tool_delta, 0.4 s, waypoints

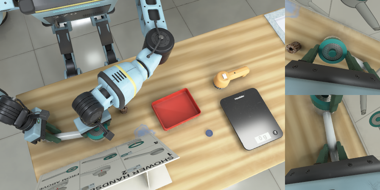R -271 973 255, 55 82 -16, 17 -29 -94, 26. L -128 949 277, 0 100 -1, -86 0 -51, 79. Base. Camera 997, 4 92 40, 100 -4 0

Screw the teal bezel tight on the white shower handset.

R500500500500500500474 L500500500500500604490
